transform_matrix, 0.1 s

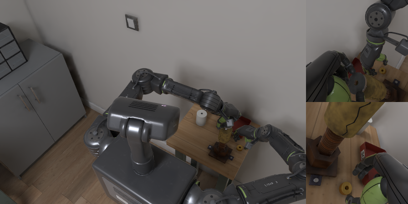R 533 -181 53, 1 0 -100, 42 91 0, 43, tips 15 18 124, 24 76 125, 6 76 125, -10 40 66, -22 39 60. L 461 -110 233, 0 0 -100, -88 48 0, 24, tips 16 -19 107, 16 -73 108, 6 -43 68, -10 -41 60, -21 -40 54. Base. Camera -241 -273 1146, 52 42 -74, 57 -82 -7
right matrix: -0.909 0.416 0.008 0.533 0.416 0.909 0.001 -0.181 -0.007 0.004 -1.000 0.053; gripper: 0.043; thumb: 0.015 0.018 0.124; index: 0.024 0.076 0.125; middle: 0.006 0.076 0.125; ring: -0.010 0.040 0.066; little: -0.022 0.039 0.060
left matrix: -0.482 -0.876 0.001 0.461 -0.876 0.482 0.003 -0.110 -0.003 0.001 -1.000 0.233; gripper: 0.024; thumb: 0.016 -0.019 0.107; index: 0.016 -0.073 0.108; middle: 0.006 -0.043 0.068; ring: -0.010 -0.041 0.060; little: -0.021 -0.040 0.054
base: 0.000 0.000 0.000

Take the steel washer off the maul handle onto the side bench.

right matrix: -0.909 0.417 0.008 0.533 0.417 0.909 -0.001 -0.181 -0.008 0.003 -1.000 0.053; thumb: 0.015 0.018 0.125; little: -0.021 0.039 0.060
left matrix: -0.481 -0.877 0.001 0.461 -0.877 0.481 0.003 -0.110 -0.003 0.000 -1.000 0.234; gripper: 0.009; thumb: 0.016 -0.022 0.106; index: 0.017 -0.069 0.107; middle: 0.006 -0.044 0.067; ring: -0.010 -0.042 0.059
